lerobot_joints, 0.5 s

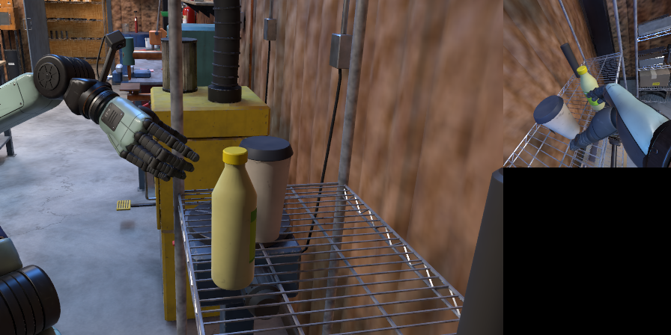R joints 51 -55 24 115 9 52 82, 318 -14 165, 84 5 -53, 6 -100 1, 94, tips 15 -8 124, 21 101 126, 4 102 125, -13 102 122, -28 100 105. Camera 265 -751 404, 21 92 -34, 98 -21 3
{"j1.pos": 51.3, "j2.pos": -55.3, "j3.pos": 24.2, "j4.pos": 115.1, "j5.pos": 8.6, "j6.pos": 52.2, "j7.pos": 82.2, "grip.pos": 98, "thumb_x.pos": 15.5, "thumb_y.pos": -7.9, "thumb_z.pos": 124.4, "index_x.pos": 21.3, "index_y.pos": 101.5, "index_z.pos": 125.6, "middle_x.pos": 3.6, "middle_y.pos": 101.7, "middle_z.pos": 125.5, "ring_x.pos": -12.6, "ring_y.pos": 102.5, "ring_z.pos": 121.7, "little_x.pos": -27.7, "little_y.pos": 100.0, "little_z.pos": 104.7}

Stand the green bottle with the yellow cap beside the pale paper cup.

{"j1.pos": 43.2, "j2.pos": -44.6, "j3.pos": 7.4, "j4.pos": 110.9, "j5.pos": 1.4, "j6.pos": 58.5, "j7.pos": 62.7, "grip.pos": 99, "thumb_x.pos": 15.6, "thumb_y.pos": -8.8, "thumb_z.pos": 124.1, "index_x.pos": 21.3, "index_y.pos": 101.5, "index_z.pos": 125.9, "middle_x.pos": 3.5, "middle_y.pos": 101.9, "middle_z.pos": 125.5, "ring_x.pos": -12.5, "ring_y.pos": 102.2, "ring_z.pos": 121.6, "little_x.pos": -28.0, "little_y.pos": 101.5, "little_z.pos": 104.2}
